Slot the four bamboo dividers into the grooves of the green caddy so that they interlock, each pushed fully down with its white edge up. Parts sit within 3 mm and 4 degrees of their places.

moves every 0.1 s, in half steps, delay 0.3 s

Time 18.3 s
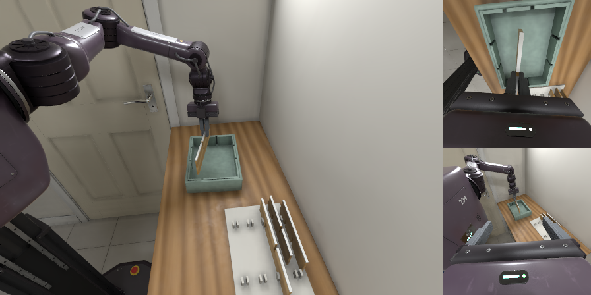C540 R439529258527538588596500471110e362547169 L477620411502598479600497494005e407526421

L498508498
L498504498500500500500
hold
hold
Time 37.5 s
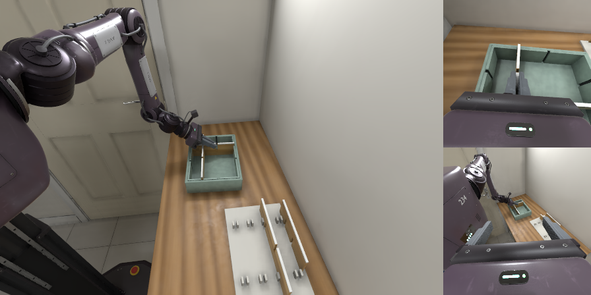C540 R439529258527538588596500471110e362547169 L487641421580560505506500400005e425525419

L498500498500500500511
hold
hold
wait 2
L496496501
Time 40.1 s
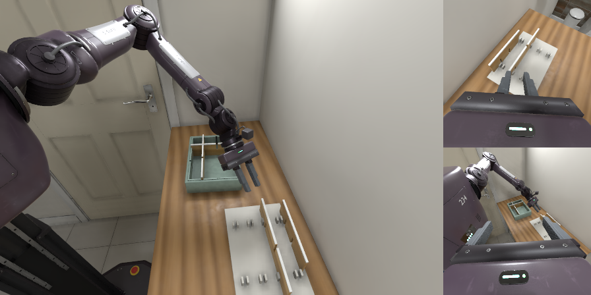C540 R439529258527538588596500471110e362547169 L519621342537570439415500447026e436526416

L532526412506538501500e586564418
L523530430504528501500
L512528459504516499500
L499526486
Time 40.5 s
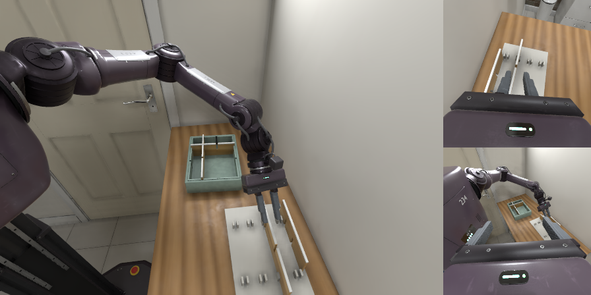C540 R439529258527538588596500471110e362547169 L529625319515573433402500478026e454547405

L496514501
hold
L498500502500500500500
hold
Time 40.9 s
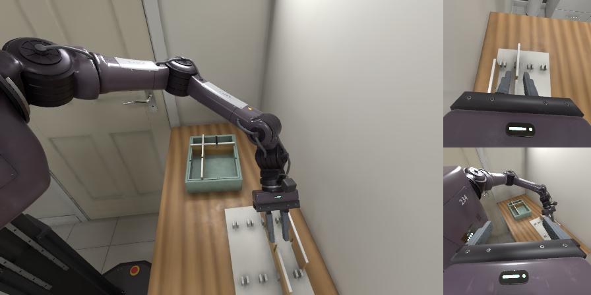C540 R439529258527538588596500471110e361547169 L531632312507574434401500489026e464553394

hold
L498506498
L498516498
L496530501
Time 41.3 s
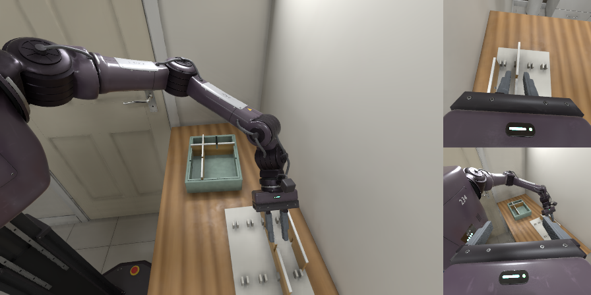C540 R439529258527538588596500471110e361547169 L532632312507574434401500489026e464553394

L496540503500500500494
L498538502
L498530500
L496518501
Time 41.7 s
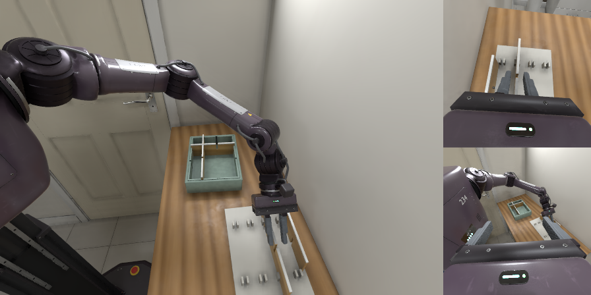C540 R439529258527538588596500471110e361547169 L531637312507574434401500489026e464555392

L496506501
hold
L498498500500500500480
hold
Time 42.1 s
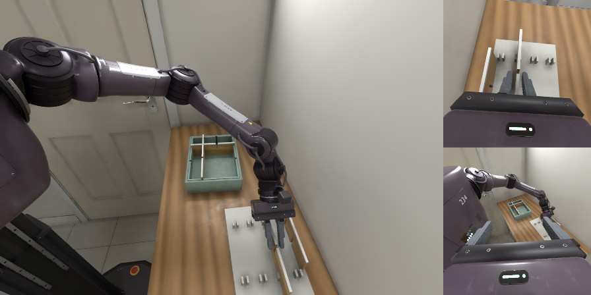C540 R439529258527538588596500471110e361547169 L531643312507574434401500489020e465558390

hold
hold
hold
hold
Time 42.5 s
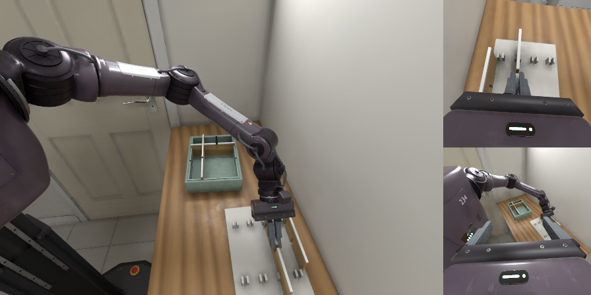C540 R439529258527538588596500471110e361547169 L531643312507574434401500489006e465558390

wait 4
L498478500
L498454500
L496418503
L492396514
L472410554
L451438595498502500500
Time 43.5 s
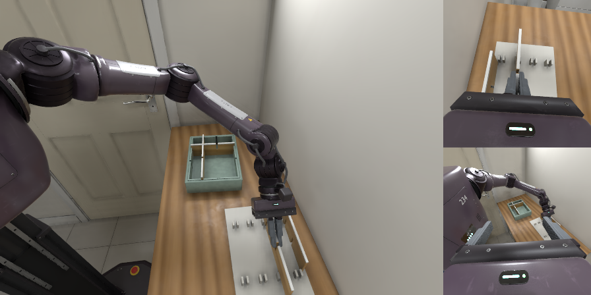C540 R439529258527538588596500471110e361547169 L532639312507574434401500489005e465556392

L441460617498504500500
L440472624
L438482624
L438486622500504500500
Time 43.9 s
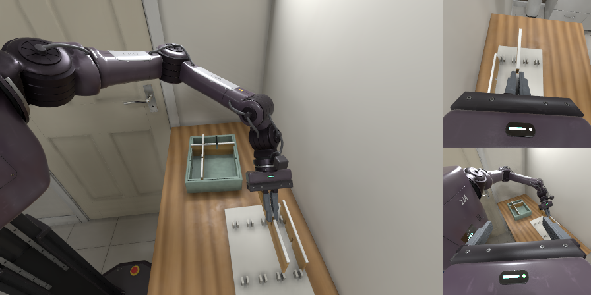C540 R439529258527538589596500471110e361547169 L526621323508574434401500489005e456545404

L440488622
L438492622
L438496622500502502500e452458513
L438498622500504500500
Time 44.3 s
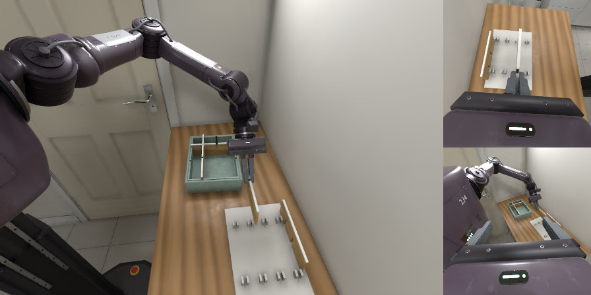C540 R439529258527538588596500471110e361547169 L513616351506574433400500491005e440530415

L440504622
L443512615
L453522593
L464530568502502500500
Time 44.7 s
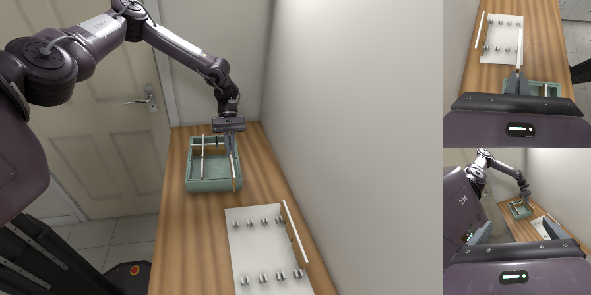C540 R439529258527538588596500471110e361547169 L500615378505574433400500493005e429520418

L480528534
L492520510
L498512498
L498506498
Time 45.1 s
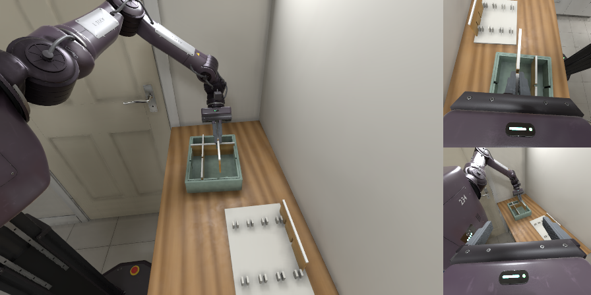C540 R439529258527538588596500471110e362547169 L490620399505574433400500494005e428517418

L498502498
L498500498500500500500
hold
hold
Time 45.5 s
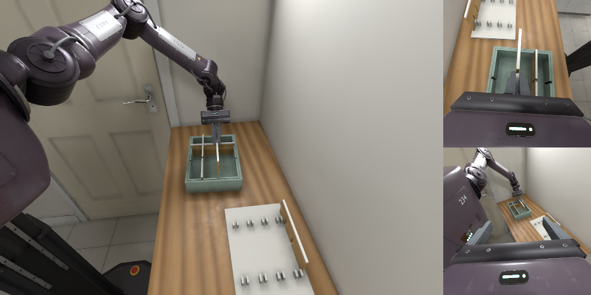C540 R439529258527538588596500471110e361547169 L489623401504574433400500494005e429519418

hold
L496498499
L496502499
L496504501
L498506500498500500500
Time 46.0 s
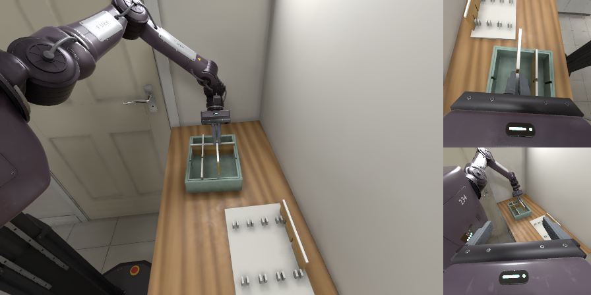C540 R439529258527538588596500471110e361547169 L490624401504574433400500494005e429519418

L498506498
L498508498
L496508501
L496508499
